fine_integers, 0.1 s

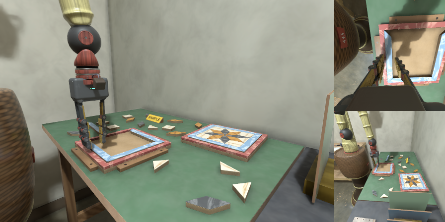R 350 -67 873, 0 0 -100, 100 7 0, 34. Camera 206 -588 1059, 62 76 -20, 77 -63 0
34985,-6676,87348,21363,22946,-11,3377

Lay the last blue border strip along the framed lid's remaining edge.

35769,-3897,89142,21472,22859,-16,3379
